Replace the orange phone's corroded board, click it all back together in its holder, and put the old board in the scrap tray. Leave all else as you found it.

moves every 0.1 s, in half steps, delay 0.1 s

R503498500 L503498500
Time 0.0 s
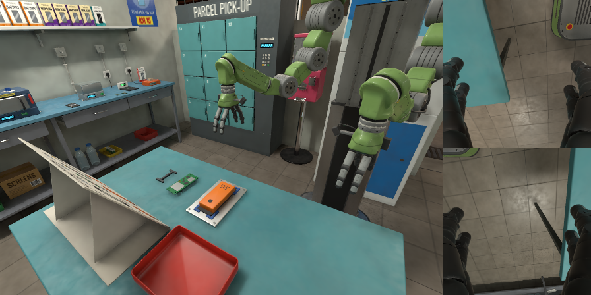C529 R503595466500600497434498425126t518426647i518574647m482574647r482426647e569561496 L594601376500600500572500569126t518574647i518426647m482426647r482574647e651565421

hold
L504500499497502500500
L509502495493504498500
L513502490488508494500
L515502486484512492500
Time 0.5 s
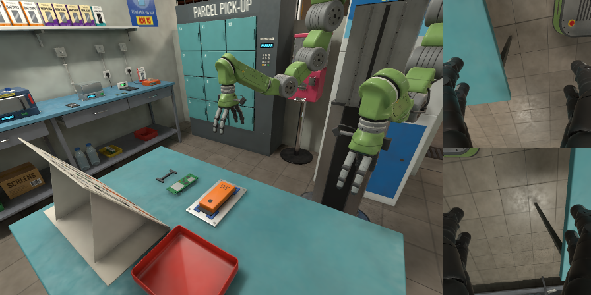C529 R503595466501600497434498425126t518426647i518574647m482574647r482426647e569561496 L595601375502600497574501568126t518574647i518426647m482426647r482574647e651566421

L515500481477514490500
L517498477473516488500
L518494474469520486500
L518490468463524485500
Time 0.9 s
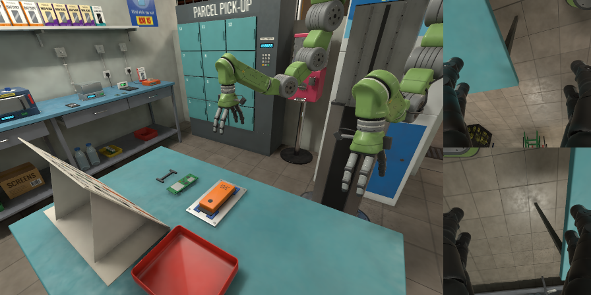C529 R503595466500600497434498425126t518426647i518574647m482574647r482426647e569561496 L598601370508597479581506558126t518574647i518426647m482426647r482574647e652567424

L514482466459528483500
L509470463455530481500e514508525
Re499500498 L505460464450532481500e518504529
L496448465447536480500
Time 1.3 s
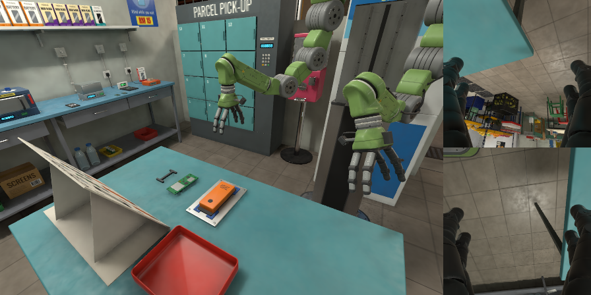C529 R503595466500600498434498425126t518426647i518574647m482574647r482426647e569561496 L600596361512585449592509537126t518574647i518426647m482426647r482574647e655569429

L488434471443540478500
L477420480440542478500
L467408493437544478500
L455396507432548477500
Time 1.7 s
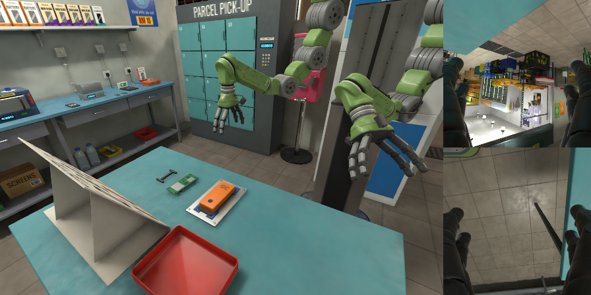C529 R503595466501600497434498425126t518426647i518574647m482574647r482426647e569561496 L596581355503556417600503506126t518574647i518426647m482426647r482574647e660572436

L445388527429550476500
L436382552429552476500
L430380576427554478500
L429382598426556479500
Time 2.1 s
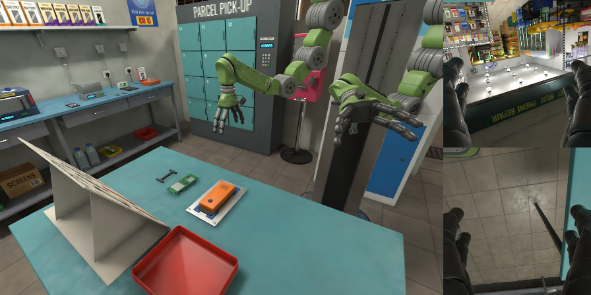C529 R503595466501600497434498425126t518426647i518574647m482574647r482426647e569561496 L582556362475512404594480474126t518574647i518426647m482426647r482574647e667574442

L442384598421548473500
L474384558410528458500
L507388502398502442500
L522408466394484428500
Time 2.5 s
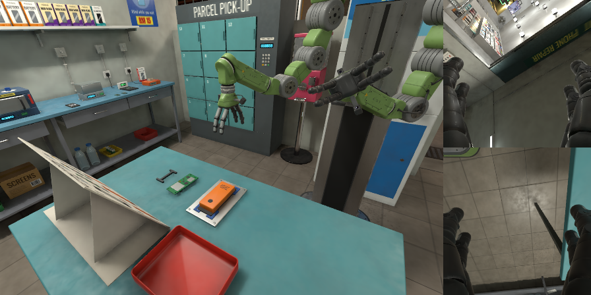C529 R503595467501600497434498425126t518426647i518574647m482574647r482426647e569561496 L572530377448469421575439475126t518574647i518426647m482426647r482574647e675575445

L520440457397476415500
L509474463406476411500
L490500487423486416500
L473520521439502424500
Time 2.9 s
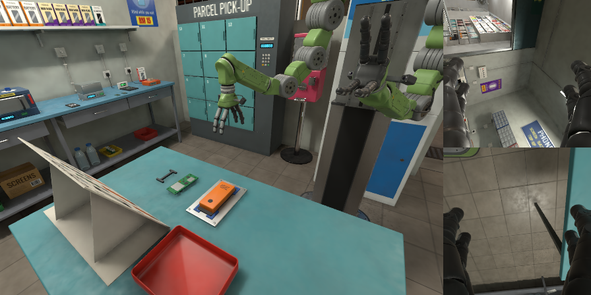C529 R503595466501600497434498425126t518426647i518574647m482574647r482426647e569561496 L573520370433455441524411540126t518574647i518426647m482426647r482574647e678574444

L467536543454510430500e521444511
Re499502498 L472554542464512430500e513472507
Re499504498 L475582530467508417500e509486505
Re499504498 L492604509469500410500e509486505
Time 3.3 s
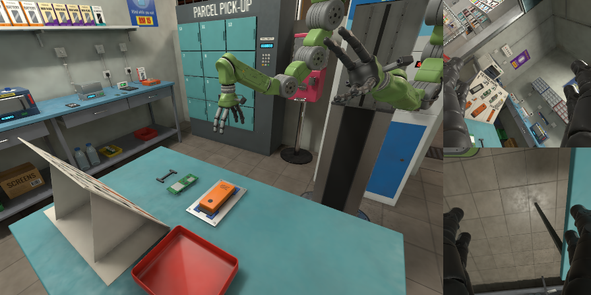C529 R503595467500600497434498425126t518426647i518574647m482574647r482426647e569561496 L566526379413474458491425566126t518574647i518426647m482426647r482574647e682564446

L517592492475496425500
L530574490481496436500
L541568484485492441500
L550562479489490446500
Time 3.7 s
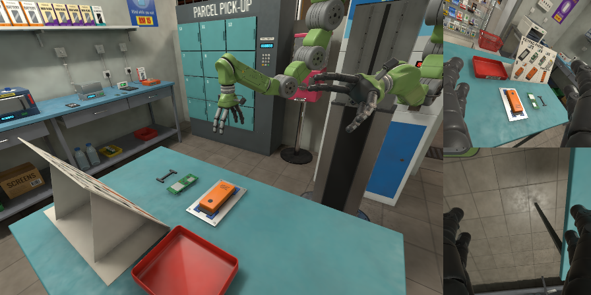C529 R503595466501600498434499425126t518426647i518574647m482574647r482426647e569561496 L568547377411516456454454576126t518574647i518426647m482426647r482574647e684561447

L556554475489488450500e501496502
L558544473490488455500
L556536475492486460500
R503498500 L555528476495486464500
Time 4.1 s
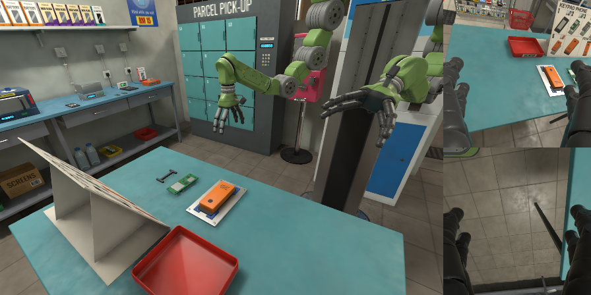C529 R503595466500600497434498425126t518426647i518574647m482574647r482426647e569561496 L580559372426541447436480574126t518574647i518426647m482426647r482574647e685559448

L550520479495488471500
L543516484497490477500
L534510489497492482500
L525506493497494487500
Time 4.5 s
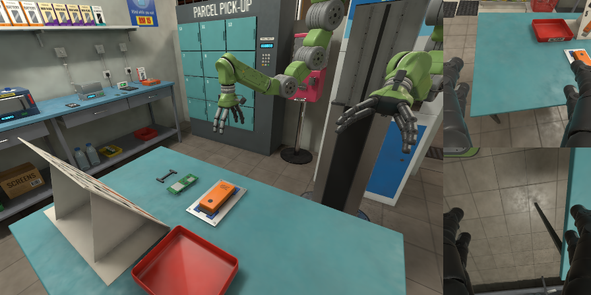C529 R503595466500600497434498425126t518426647i518574647m482574647r482426647e569561496 L590564367440552440428496569126t518574647i518426647m482426647r482574647e686558449

L515502496
hold
hold
hold
hold
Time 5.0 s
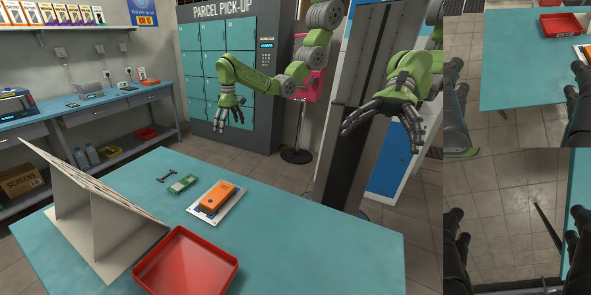C529 R503595466500600497434498425126t518426647i518574647m482574647r482426647e569561496 L593565366443554438426500568126t518574647i518426647m482426647r482574647e686557449

hold
L504498502
hold
L504498502
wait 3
R502500503501500502500
R500504510505498504500
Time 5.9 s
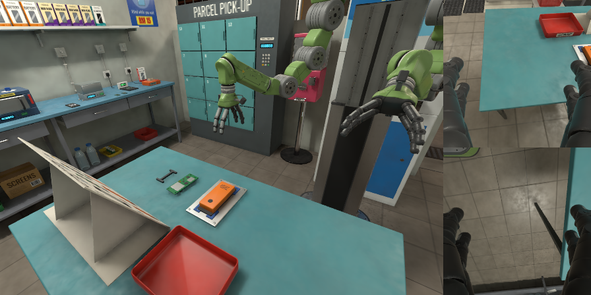C529 R503595466500600498434498425126t518426647i518574647m482574647r482426647e569561496 L593564367443554438426500568126t518574647i518426647m482426647r482574647e686557449

R499508518512496506500
R496510528519496508500
R495512536526494510500
R494514545533490513500
